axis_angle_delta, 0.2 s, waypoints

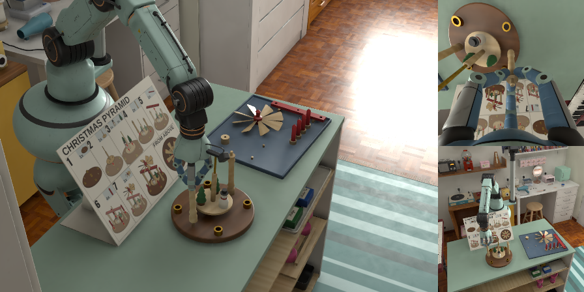R 520 -233 172, -2 -2 -100, -59 -81 2, 10, tips 0 -11 145, 12 7 146, -12 7 146. Base. Camera 1081 -1228 1114, -36 73 -59, 90 44 0

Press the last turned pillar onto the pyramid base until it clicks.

position: 0.0 0.0 -0.9; rotation: -0.50 0.87 0.01 0.6; gripper: 2.1; thumb: 0.0 2.3 -1.5; index: -3.1 -1.7 -2.5; middle: 3.2 -1.7 -2.6
